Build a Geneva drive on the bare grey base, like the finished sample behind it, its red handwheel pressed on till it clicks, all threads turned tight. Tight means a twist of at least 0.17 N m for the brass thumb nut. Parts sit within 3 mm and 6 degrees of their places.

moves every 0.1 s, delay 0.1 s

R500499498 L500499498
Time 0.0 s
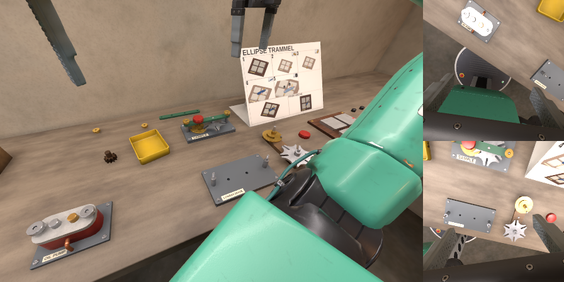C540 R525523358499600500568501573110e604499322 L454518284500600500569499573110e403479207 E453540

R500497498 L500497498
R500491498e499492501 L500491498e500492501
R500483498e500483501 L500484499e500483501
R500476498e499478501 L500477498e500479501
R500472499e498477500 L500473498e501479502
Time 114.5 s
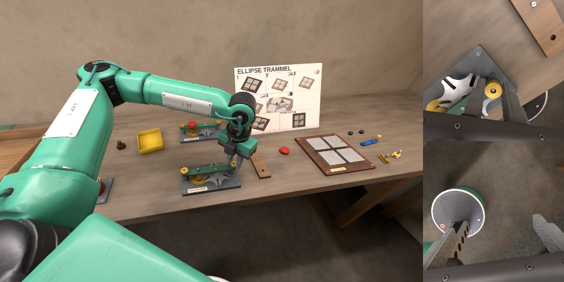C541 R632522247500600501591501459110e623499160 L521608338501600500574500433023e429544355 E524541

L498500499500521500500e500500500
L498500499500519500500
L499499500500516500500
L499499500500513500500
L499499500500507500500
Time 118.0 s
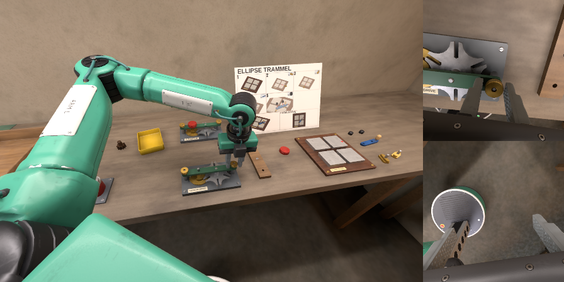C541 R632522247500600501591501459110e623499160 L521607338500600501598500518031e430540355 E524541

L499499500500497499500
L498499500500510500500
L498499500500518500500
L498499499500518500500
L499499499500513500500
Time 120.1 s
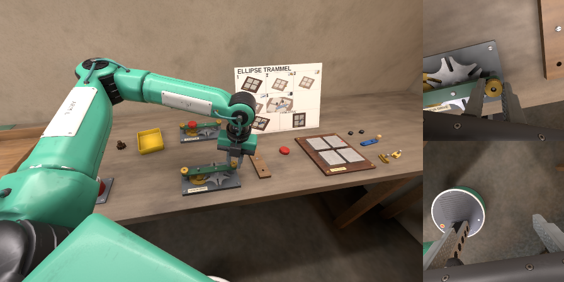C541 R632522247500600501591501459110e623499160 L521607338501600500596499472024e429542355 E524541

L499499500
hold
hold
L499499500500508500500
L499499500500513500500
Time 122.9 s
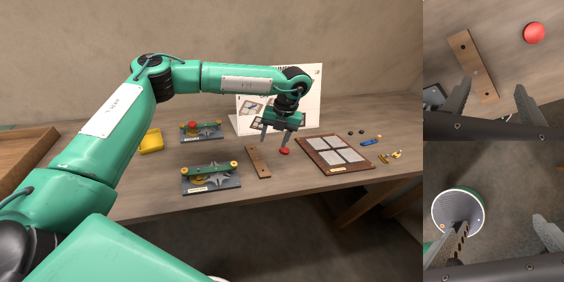C541 R632522247500600501591501459110e623499160 L559598357499600499592500461062e466540353 E524541

L539514520500498499500
L530523516501498499500
L517525510
L505520504501500500503
L499511501
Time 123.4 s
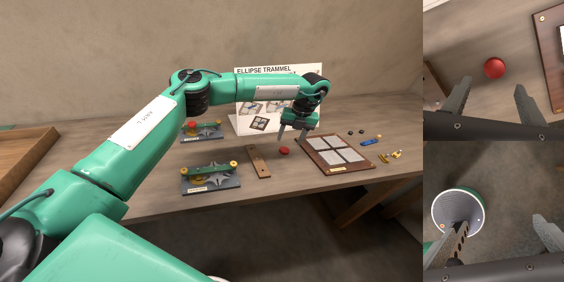C541 R632522247500600501591501459110e622499160 L578607367499600499594500465062e487548348 E524541

L499504499
L499500499
hold
hold
hold
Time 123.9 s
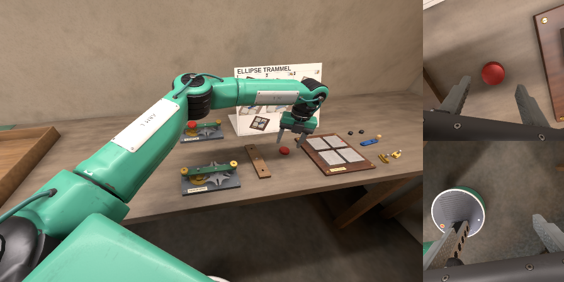C541 R632522247500600501591501459110e622499160 L579610367499600499593501464065e488549348 E524541

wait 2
L499504499500500499496
L499511500500500499492
L498517500
L498519500500500500497
L499517500
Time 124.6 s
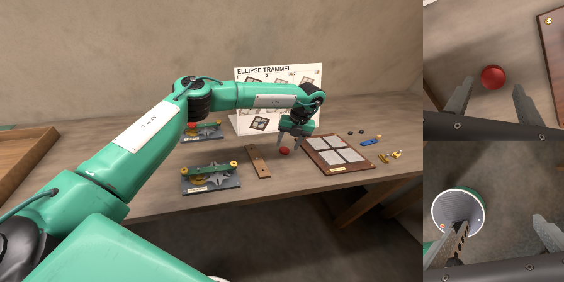C541 R632522247500600501591501459110e622499160 L579614367500600499593500464057e488552348 E524541

L499512500
L499506499501500499500
hold
hold
L498499500500500500476
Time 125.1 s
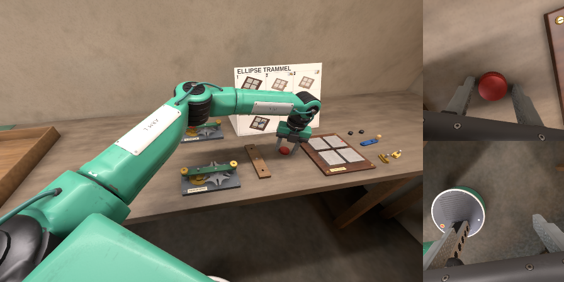C541 R632522247500600501591501459110e622499160 L579620367500600500593500464054e487555348 E524541

hold
hold
hold
hold
hold
L499487499
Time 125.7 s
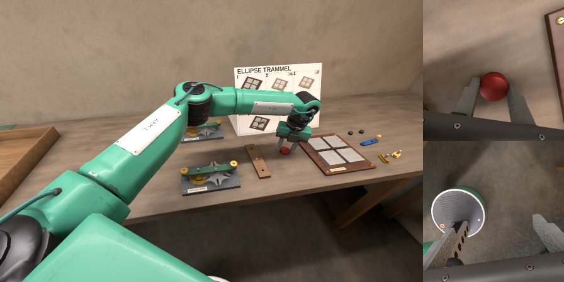C541 R632522247500600501591501459110e622499160 L579620367500600500593500464039e487555348 E524541

L498473499
L494459498
L486452495
L471458489500501500500
L456469483499502500500e457477511
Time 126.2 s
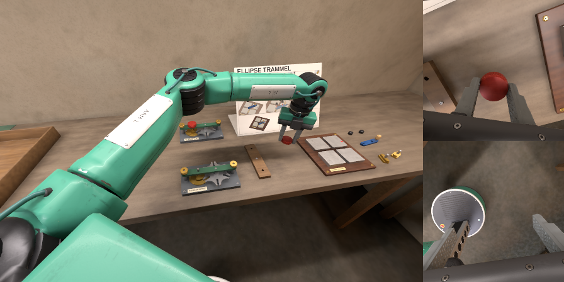C541 R632522247500600501591501459110e622499160 L574602366500600500593500464039e483546349 E524541

L447483480499504500500
L444493479499505501500
L444498478499505501500
L444499478499505500500
L444500477499506500500
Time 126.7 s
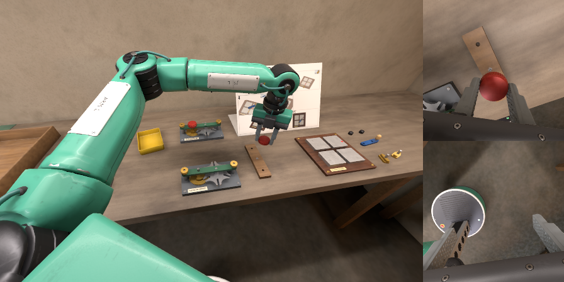C541 R632522247500600501591501459110e623499160 L546596355501600500590500457039e455538355 E524541

L443500477499506501500
L443500478499505501500e449499495
L443500478499505500500e447498491
L443500477500506500500e447503489
L444500477500505501500e448506487
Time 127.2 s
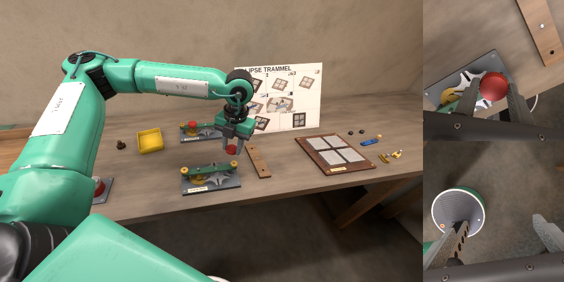C541 R632522247500600501591501459110e623499160 L516596343501600500585499448039e425538353 E524541

L446501478499505501500e449507484
L450504480499504500500e452510482
L465511486e467509486
L482515493499501501500e485508494
L493510497e495507499
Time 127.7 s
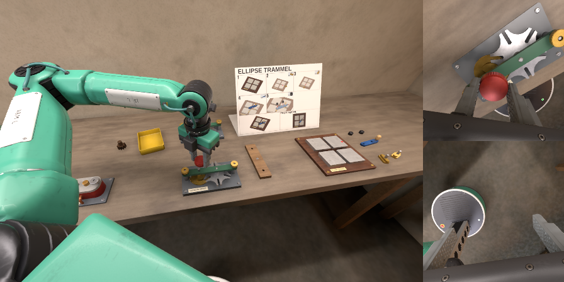C541 R632522247500600501591501459110e624499161 L492599334501600500582499442039e400542345 E524541

L498504499
hold
hold
L499504497501500499500
L499509496
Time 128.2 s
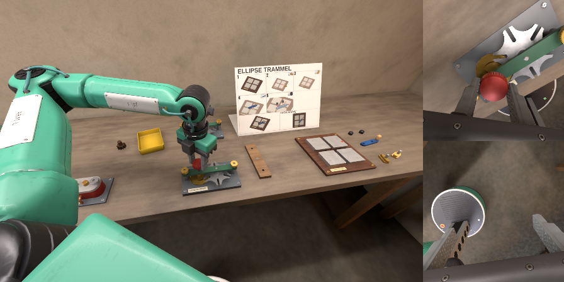C541 R632522247500600501591501459110e623499160 L491602334500600500581500442039e399544345 E524541

L498510498
L499508499
L499506499
L499505499
L499503499
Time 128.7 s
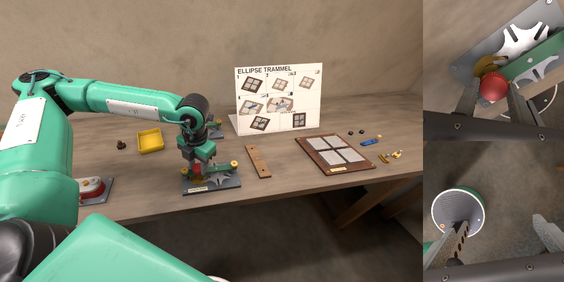C541 R632522247500600501591501459110e623499160 L491606333501600500581500442039e398546345 E524541

hold
hold
L499500499500500500510
L499500499500500500508
hold
hold
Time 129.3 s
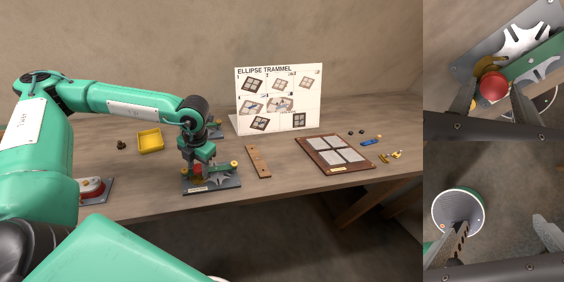C541 R632522247500600501591501459110e623499160 L491607333500600500581500442048e398546345 E524541

L500498500
L501495501
L501492501
L500491500
L499492499
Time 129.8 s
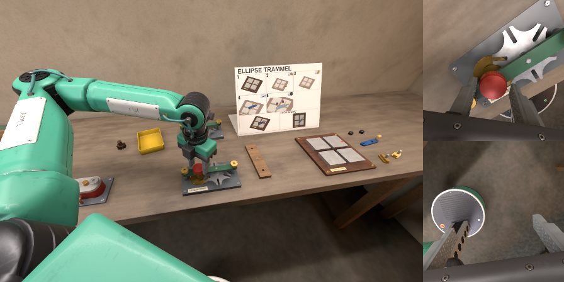C541 R632522247500600501591501459110e623499160 L491605333501600500581500442047e399546345 E524541

L499494499
L499496499
hold
hold
L499499500500500499460
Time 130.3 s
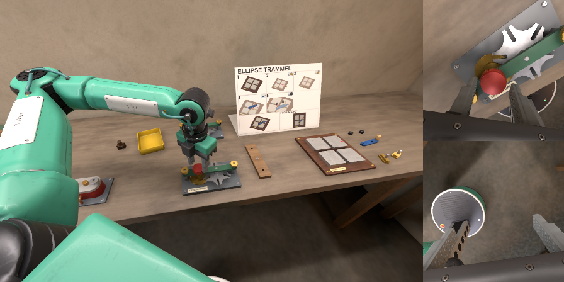C541 R632522247500600501591501459110e623499160 L491603333501600500581500442047e398545345 E524541

L499499500500500499460
L499500499500500500460
L500500499500500500478
hold
hold
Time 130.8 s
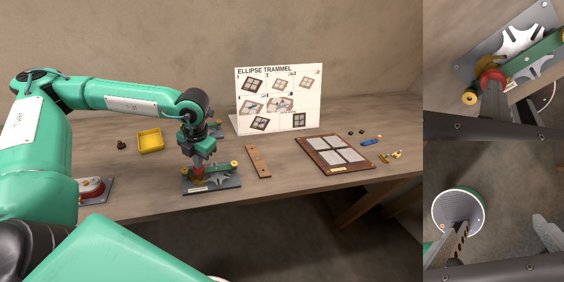C541 R632522247500600501591501459110e623499160 L491603333501600500581499442000e398545345 E524541

hold
L499502499
L499504499
L499505499
L499507499
L499510499
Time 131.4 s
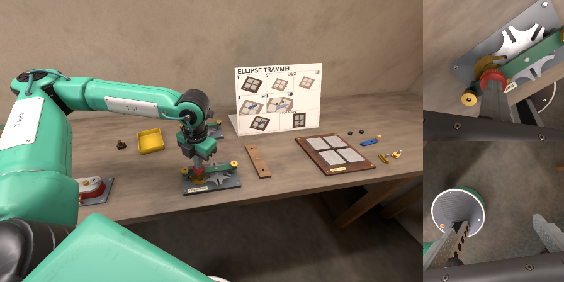C541 R632522247500600501591501459110e623499161 L491604334501600501581499442000e398546345 E524541

L499512499
L499514500
L499515500e502503501
L499516500
L499517500
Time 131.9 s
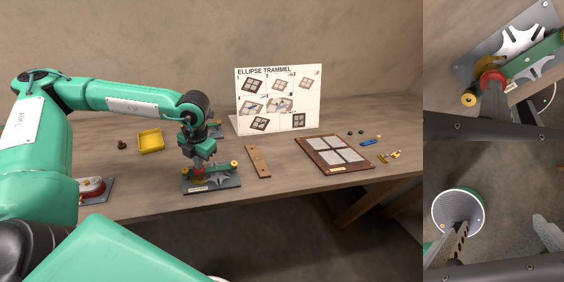C541 R632522248500600501591501459110e623499162 L491604334501600501581499442000e398546346 E524541

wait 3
L499513500
L499508500
L499504500
L499499500
L499497500
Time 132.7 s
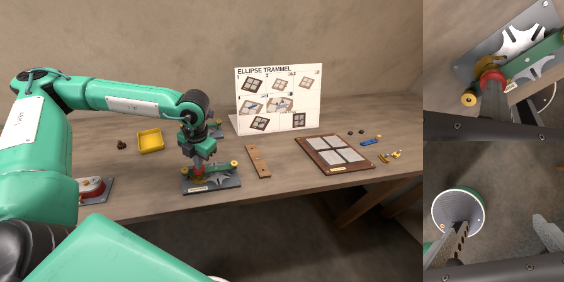C541 R632522248500600501591501459110e623499161 L491604334501600500581499442000e398545345 E524541

L499496499501500500540
L499497498501500500540
L500499498500500500538
hold
L499500500
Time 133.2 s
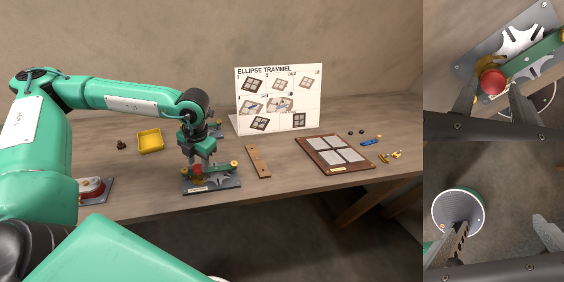C541 R632522247500600501591501459110e623499161 L491603333501600500581500442050e398545345 E524541

L499502500
L499505499
L499507499
L499508499
L499506499
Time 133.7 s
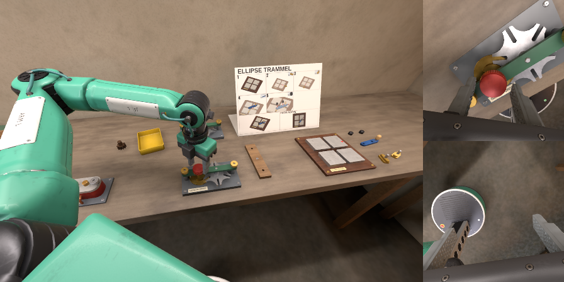C541 R632522247500600501591501459110e623499160 L491605333501600500581499442050e398546345 E524541

L499504499
hold
hold
L500500500500500500480
hold
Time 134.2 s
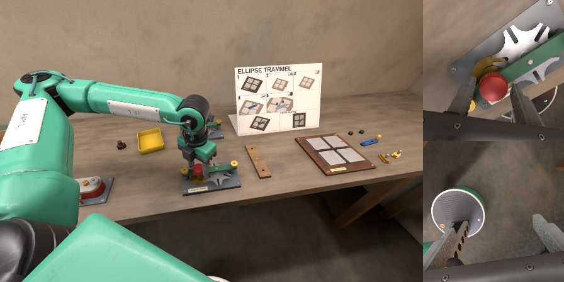C541 R632522247500600501591501459110e623499160 L491607333501600500581500442050e398547345 E524541

hold
hold
L499499499
hold
L499498499
L499497499
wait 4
L500499499
L500500499500500500510
L499500499500500500508
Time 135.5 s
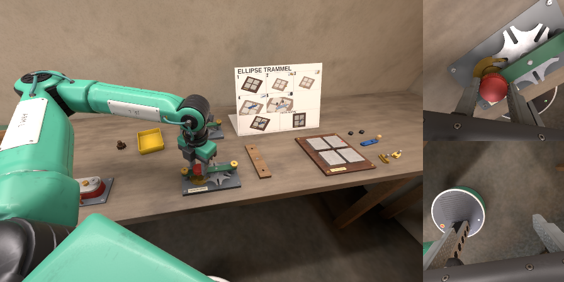C541 R632522247500600501591501459110e623499160 L491607333501600500581500442039e399547345 E524541

L499499499
hold
L499498500
L499488500
L498476500500499500516
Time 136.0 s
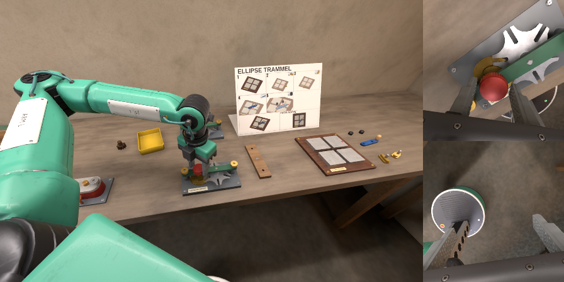C541 R632522247500600501591501459110e623499160 L491606333501600500581500442047e399547345 E524541

L491464503500495500500e489483491
L482454507500492500524
L475453510500491500500
L473458511500491500503
L478468509500493500500
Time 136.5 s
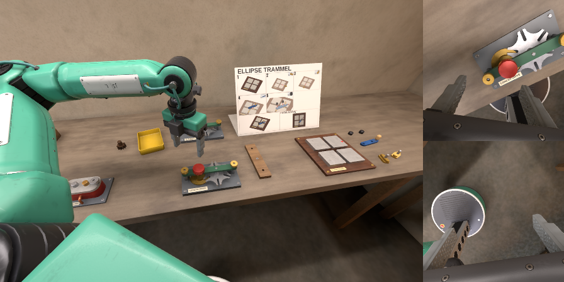C541 R632522247500600501591501459110e623499161 L483585337501600500588499452080e391540339 E524541

L485477507
L492488503500499501500
hold
hold
hold
hold
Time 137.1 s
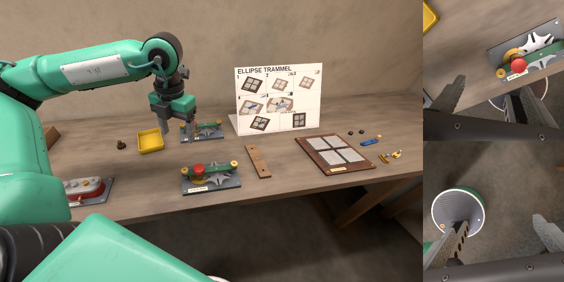C541 R632522247500600501591501459110e623499160 L477576340500600500590500456080e386539335 E524541

hold
L500500500
hold
hold
hold
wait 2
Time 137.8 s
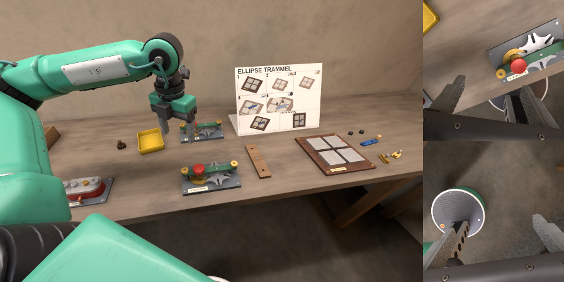C541 R632522247500600501591501459110e623499160 L477576340500600500590500456080e386539335 E524541

hold
hold
hold
hold
hold
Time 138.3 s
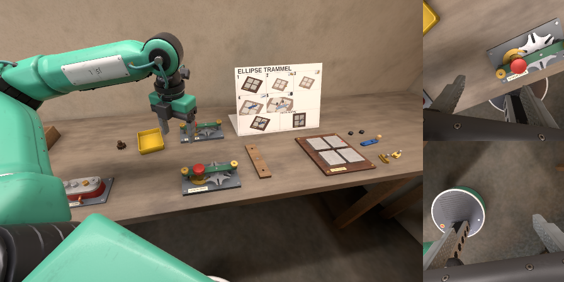C541 R632522247500600501591501459110e623499160 L477576340500600500590500456080e386539335 E524541

done
